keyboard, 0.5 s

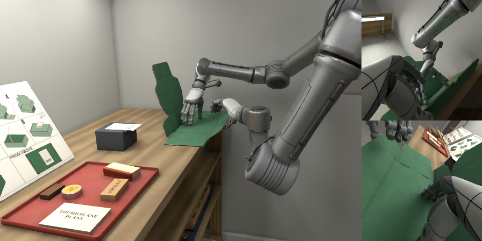R 54 361 1334, -3 100 -2, -52 -3 -86, 104, tips 9 -11 132, 25 112 135, 5 114 135, -11 113 131. L 154 312 1182, -39 63 67, 33 77 -54, 60, tips 12 -9 134, 25 -85 135, 7 -85 135, -11 -86 131. Base. Camera 1226, -1 26 97, 100 4 0

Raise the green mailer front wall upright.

R> x12 middle 0 -1 0 L> a67 r2 w17 k12 q16 l10 x21 thumb 1 -6 0
